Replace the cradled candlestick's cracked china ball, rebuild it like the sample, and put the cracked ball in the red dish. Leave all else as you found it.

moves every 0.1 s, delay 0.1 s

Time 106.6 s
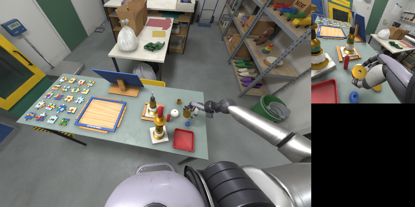C557 R546644320455586477455499589025t513514605i513565606m506538553r491535547e605586244 E495557

R513550494e496520494
R506537497
R502524499
R499513499
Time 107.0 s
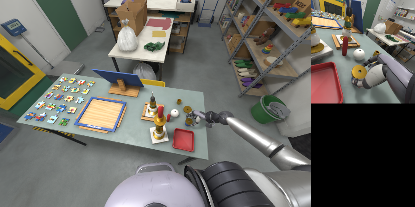C557 R551659318453586480460499592025t513514605i513565606m506538553r491535547e604592242 E495557

R499506500
R499502500
hold
hold
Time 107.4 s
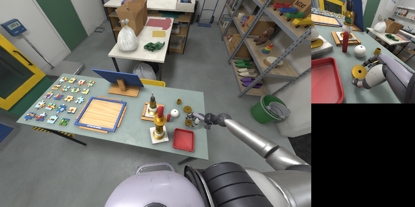C557 R551662318454586480460500592025t513514605i513565606m506538553r491535547e603593243 E495557

Rt502509499i500491499r500501499
hold
hold
R499499501
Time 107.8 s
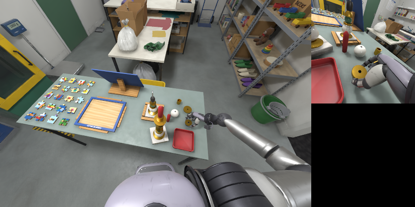C557 R551662318454586480460500592025t514514605i512565606m506538553r491536547e603593243 E495557

hold
hold
hold
hold
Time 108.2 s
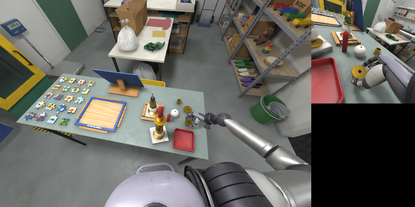C557 R551662318454586480460500592025t514514605i512565606m506538553r491536546e603593243 E495557

Re501495504
Rt499509499e503488506
Rt499507499i501494499
R499499500500499500500t500502500i500498500
R499499500500498500500t501499500i500501500
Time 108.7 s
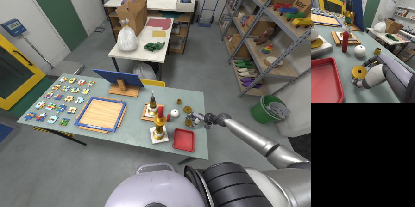C557 R551662318454586480460500592025t513514605i512565605m506538553r491536546e604590244 E495557

R499499500500497500500t501497500i500502500
R499499500500497500500t501496500i500503500
R499499500500497500500t500495500i500504500
R500498500t499494500i500507500m500499504r500499504
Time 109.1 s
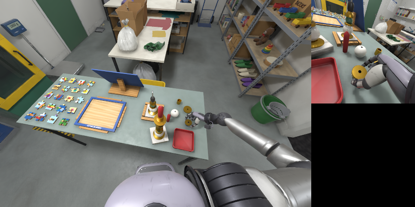C557 R551662318454586479457499590030t514511605i512568606m506538553r491536546e604591245 E495557

R501492501i501505500m500498506
R501483502500501499500m500499506r500499504
R498471507m500500505r500499505
R494463511m500501504e506459517
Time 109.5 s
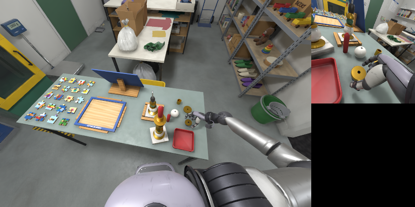C557 R551659318455587479457500590037t513506605i513574606m506536558r491535551e605587246 E495557

R487466515500498500500r500499504e500442537
R480475517499496500500e493443548
R476484519500494500500m500500501e488457549
R475488519500494500500
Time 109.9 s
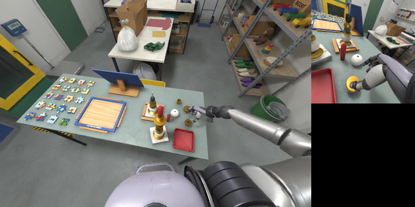C557 R548649323456587478455500589038t513505605i513574606m506537562r491534555e604570258 E495557

R472486521500492501500
R464481527500490500500
R454475534500487500500
R445472538500485500500
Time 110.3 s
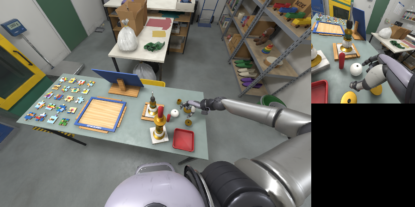C557 R539644330458587473447500585038t513505605i513574606m506537562r491534555e597563272 E495557

R440470538500484501500
R436469534500483501500
R435469530500483501500
R433470523500484500500
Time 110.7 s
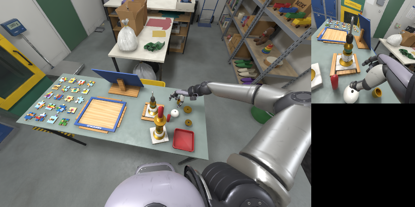C557 R521635342463586466433500574038t513505605i513574606m506537562r491534555e584559288 E495557

R435474515501485500500
R441483500501489500500
R451493488501492500500
R465501481
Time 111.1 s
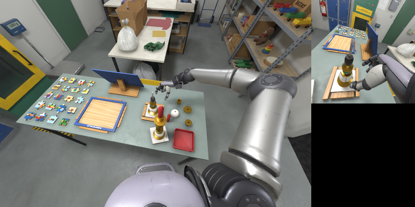C557 R502628346469587461422500562038t513505605i513574606m506537562r491534555e572556297 E495557

R477504481
R487503487
hold
hold
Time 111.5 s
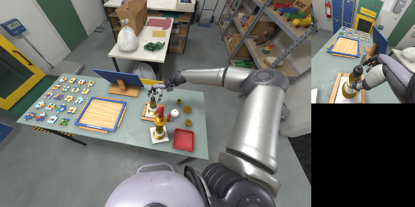C557 R494629341470587460420500560038t513505605i513574606m506537562r491534555e570555298 E495557

hold
hold
Rt500505500i500495500
Rt500511500i500489500
hold
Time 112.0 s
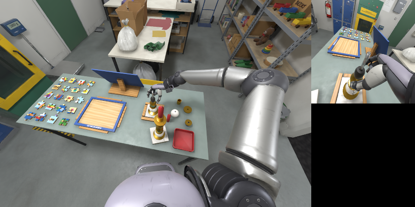C557 R494629341470587460420500560031t513509605i513569606m506537562r491534555e570555298 E495557

Rt500510500i500489500
Rt499509500i500487500
Rt499509500i500488500
Rt500510500i500493500
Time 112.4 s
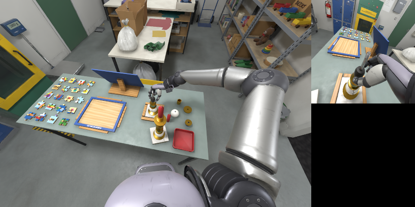C557 R494629341470587460420500560015t512519605i512556606m506537562r491534555e570555298 E495557

Rt501502499i501496498
Rt501506498i502491497m500500498r500500498
Rm500500497
R499498499t500509498i501489498r500500497
R499493499i501490498m500500497
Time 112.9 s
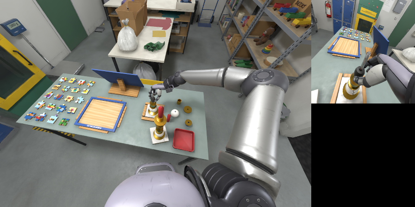C557 R494629341470587460420500560014t513520605i513555606m506537560r491534554e570555298 E495557

R499484499
R499469499m500500497r500500498
R499456499
R499447499
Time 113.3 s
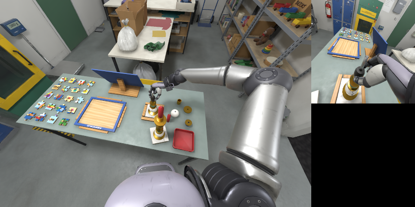C557 R494623341470587460420500561014t512520605i513555606m506537557r492534551e571551296 E495557

R499443499m500500498r500501498
R499442499
R501448503
R505464516
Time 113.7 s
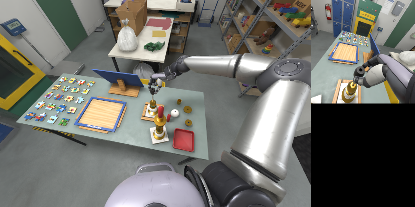C557 R494606341470587461420500560014t512520605i513555606m506537555r491535549e571542292 E495557

R509486530499501500500
R510514537499503500500
R511539538499505500500
R509557532500507500500
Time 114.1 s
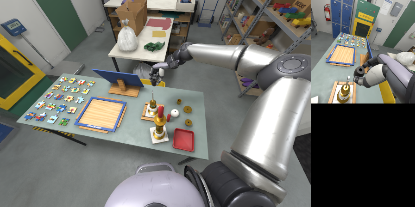C557 R497602350469586460421500562014t512520605i513555606m506537555r491535549e568546296 E495557

R508566526501508500500
R507570522501509500500
R507572521501509500500
R507573520500509500500
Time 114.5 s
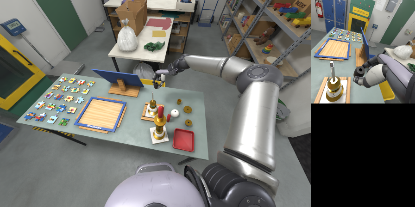C557 R500623359466586463427500568014t512520605i513555606m506537555r491535549e565559302 E495557

R506573520500509500500
R505573517501508500500
R504572514501507500500
R503566508
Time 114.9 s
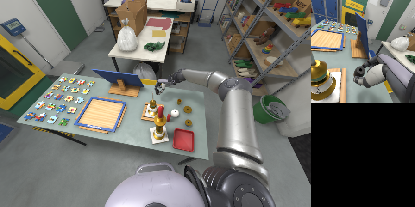C557 R502646366462586466433500574014t512520605i513555606m506537555r491535549e559576305 E495557

R501556504
R500540501
R500525500t502508498r500501499
hold
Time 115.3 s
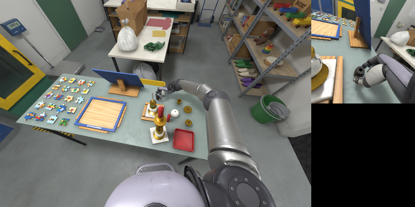C557 R502663368461586467435500576014t512520605i513555606m506537555r491535549e553589305 E495557

hold
R499501499500501499500
hold
hold
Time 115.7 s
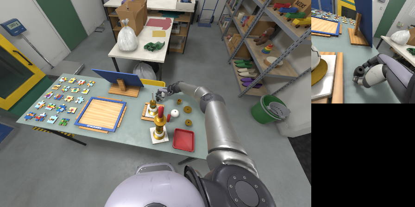C557 R503666368461586468436500577014t514519604i513555606m506537555r491536548e553590305 E495557

hold
R499499499500499500500t500506499i501494498
R499499499500498500500t500501500i500499500
R499499499500497500500t500499500i500501500
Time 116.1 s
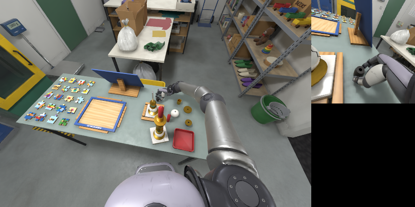C557 R503666368462586467436500577014t514519604i513555606m506537555r491536548e552590305 E495557

R499499499500497500500t500498500i500502500
R499499499500497500500t500496500i500503500
R499498499500497500500t500495500i500507500m500500501r500500501
R500492500t500487500i500515500m500500504r500499504
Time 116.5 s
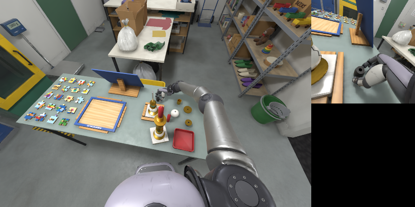C557 R503666368463586466433500574019t514516605i513558606m506537555r491536548e551591305 E495557

R501483500501500500500t499488500i500515499m500500505
R502468500501502500500t499492500m500500505r500499504
R502455496m499500504r500499504
R499448483500498500500
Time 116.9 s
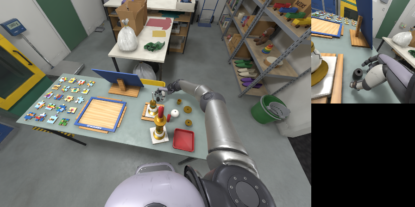C557 R503660368463587467433500574038t513505605i513573605m506537560r492535552e556583305 E495557

R495447467500492500500e535452491
R491448455499487500500t500501500m500500501
R488452448499485500500
R483465448500487500500
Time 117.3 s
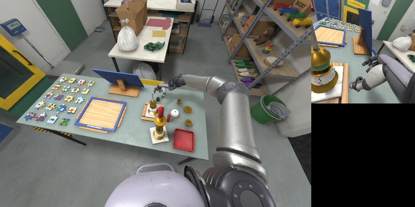C557 R502644358465587464427500569038t513505605i513574605m505537562r492534555e566568302 E495557

R480480451500490500500
R480493460
R483500470
R488502482
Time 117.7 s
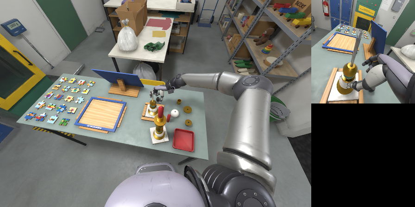C557 R496637344469587461421500561037t513505605i513574605m505537562r492534555e570562300 E495557

hold
hold
hold
hold
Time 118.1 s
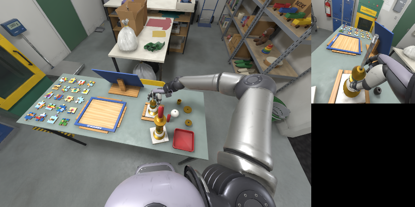C557 R494638341469586460420500561037t513505605i513574605m505537562r492534555e570561300 E495557

hold
R499499499
hold
R499499498
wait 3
Rt500503500i500494500
Rt500511500i500487500
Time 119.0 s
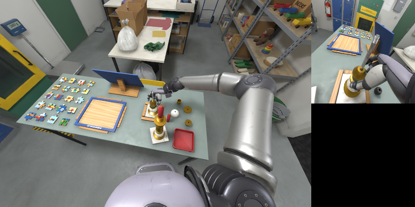C557 R494638341469586460420500561037t513506605i513573605m505537562r492534555e570561300 E495557

Ri500487500
Rt500510500i500489500
Rt500509500i500501500
Rt500501499i500497499
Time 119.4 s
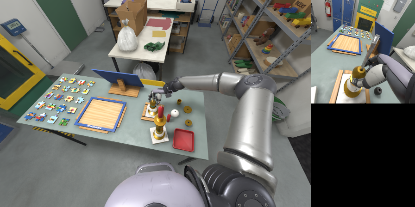C557 R494638341469586460420500561023t513514605i513563605m505537562r492534555e570561300 E495557

Rt500505499i501492499m500500497r500500498
Ri501489499
R499498500t500508499i501488499r500500498
R499494499t500509499i501489498m500500497r500500498
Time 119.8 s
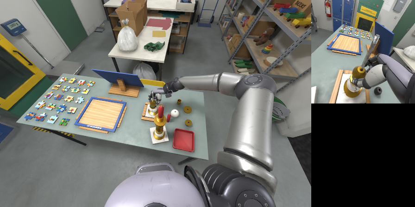C557 R494638341469586460420500561023t513514605i513562605m505537560r492534553e570561300 E495557

R500486499r500500498
R500472499m500500497r500500498
R500459499m500500497r500500498
R499448499
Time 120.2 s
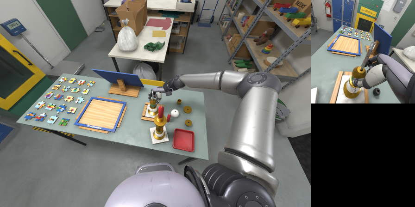C557 R494631341469586460421500561022t512514605i513562605m505537556r492534551e570557298 E495557

R499443499t501509498m500500498r500500498
R499440499m500500498r500501498
R500440499
R500445499
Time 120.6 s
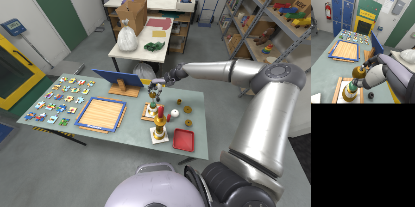C557 R494613341469587460421500561022t513514604i513562605m505537554r492535549e571546294 E495557

R500454500m500501499r500501498
R503472510
R506489521
R508501531
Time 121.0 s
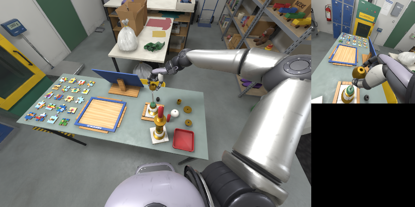C557 R495602344469587460421500561023t513514604i513561605m505538553r492536547e570542292 E495557

R509510535500501500500
R510527534500504500500
R509545530500507500500
R509559527500509500500
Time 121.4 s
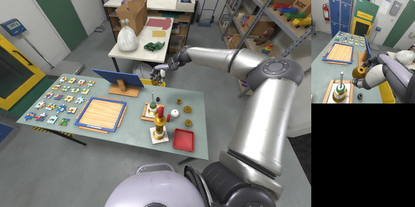C557 R499609354468586461422500563023t513514604i513561605m505538553r492536547e567549297 E495557

R508567524500510500500
R508570522501510499500
R507572521501511499500
R506572519501510499500
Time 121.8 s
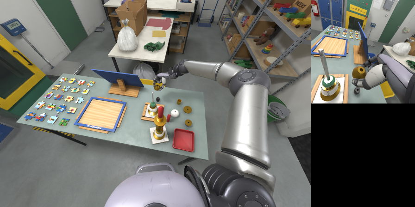C557 R501631362464586464430500571023t513514604i513561605m505538553r492536547e564562303 E495557

R505572515500508500500
R504566510500506500500
R502558505
R500542502
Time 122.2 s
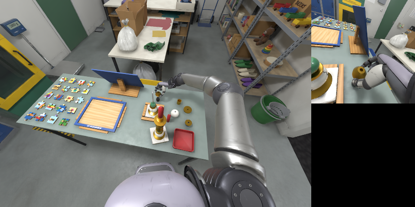C557 R503653367462586467435501576023t513514604i513561605m505538553r492536547e558579305 E495557

R500527500
R499514499
hold
R499501499
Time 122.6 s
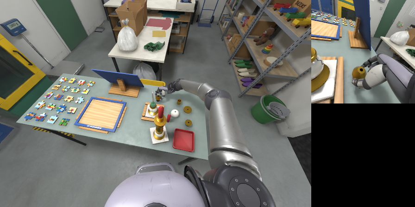C557 R503660367461586467435500576023t513514604i513561605m505538553r492536547e556585305 E495557

hold
hold
Rt501508500i501493499
R499499499501498500500t500503500i500498500
R499499499501497500500t500499500i500501500
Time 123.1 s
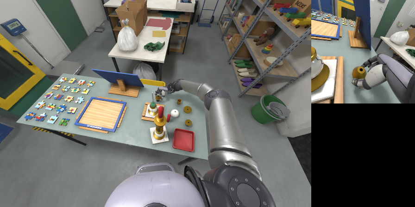C557 R503661367461586467436500576023t513514604i513561605m505538553r492536547e556585305 E495557

R499499499500497500500t500498500i500502500
R499499499500497500500t500497500i500503500
R499498499500497500500t500496500i500504500
R500493500t500494500i500508500m500499504r500499504
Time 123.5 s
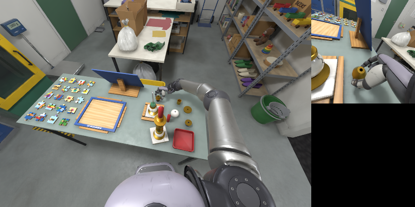C557 R503660367462586466433500574027t513511605i513564605m505538553r492536547e555586305 E495557

R501486500500500499500t500496500m500500505r500498505
R502472501500502499500t500498500m500500505r500498507
R503462498500503500500m500500505
R500458486500499500500m500499504r500500504
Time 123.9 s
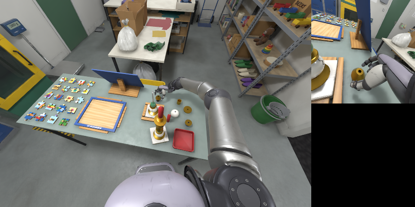C557 R503655367463587466433500574035t513507605i513571605m505537558r492534553e557580305 E495557

R496462472500494500500m500499504
R490467457500488500500
R486472447500485500500e524471489
R482483445500486500500
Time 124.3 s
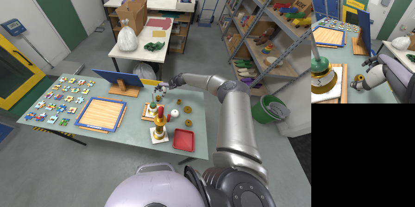C557 R502644359465587464428500570034t513507605i513571605m505536562r492534555e565568303 E495557

R479493448500489500500
R479501459499493500500
R482503471
R489503483
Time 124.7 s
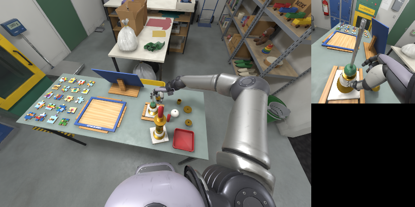C557 R496641344469587460421500561034t513507605i513571605m505536562r492534555e568564301 E495557

R494502491500499500500
hold
hold
hold
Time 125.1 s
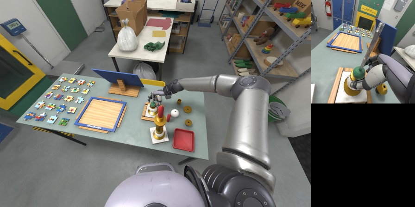C557 R494642341470586460420500560034t513507605i513571605m505536562r492534555e569564301 E495557

R499499499
Rt500504500i500496500
Rt500512500i500488500
Ri500488500
Rt500511500i500488500
Rt500506500i500499500
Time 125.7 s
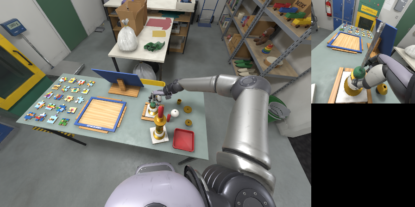C557 R494642341470586460420500560020t513516605i513562606m505536562r492534555e569564301 E495557

Rt500502499i500495499m500500499r500500499
R499498499t500503499i501494499m500500497r500500497
R499494499t500505499i501490498
R499487499t500506499m500500497
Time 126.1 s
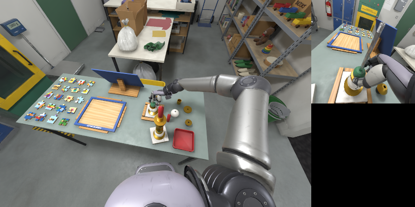C557 R494642341470586460420500560020t513516604i513561606m505536561r492534554e569563300 E495557

R499474499i501492499m500500497r500500498
R499461499r500500498
R499450499m500500498
R499445499m500501498r500501498
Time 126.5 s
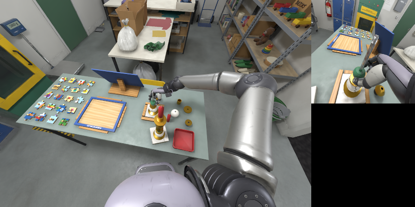C557 R494633341470587460420500560019t512516604i513560606m505536557r492534551e570557298 E495557

R499443499
R499442499
R499442498
R500443498
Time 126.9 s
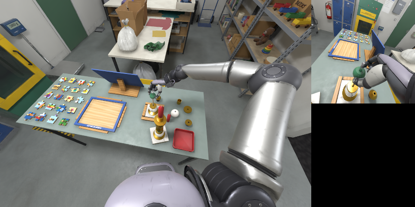C557 R494616341470587460420500560020t512516604i513560606m505537556r492535550e570546294 E495557

R500449499
R501459500
R508477507500501500500
R517493515500502500500
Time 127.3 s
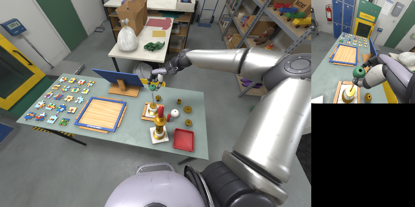C557 R495600341470587460420500560020t512516604i513560606m505537556r492535550e571540291 E495557

R525505522500504500500
R529513525500505500500
R529528524500510500500
R528544522500516500500
